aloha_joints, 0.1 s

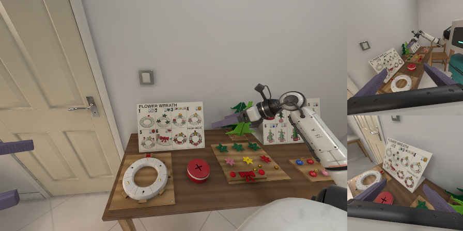R joints -27 53 62 110 -91 79 -15, 410 -535 1043, 76 21 -62, 14 -98 -15, 128. L joints 42 36 -9 107 -68 86 -38, 437 97 1164, 3 -96 -28, -100 -2 -3, 128. Torso joints 371. Base. Head -36 30. Camera 143 -53 1365, 70 -51 -50, -59 -81 0
[0.739, 0.620, -0.148, 1.861, -1.193, 1.495, -0.662, 1.00, -0.474, 0.925, 1.090, 1.915, -1.596, 1.380, -0.257, 1.00, 0.371, 0.000, 0.000, 0.000, -0.627, 0.525]

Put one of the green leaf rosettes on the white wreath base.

[0.739, 0.620, -0.148, 1.860, -1.193, 1.496, -0.662, 1.00, -0.480, 0.963, 0.985, 1.852, -1.727, 1.287, -0.168, 1.00, 0.371, 0.000, 0.000, 0.000, -0.625, 0.526]
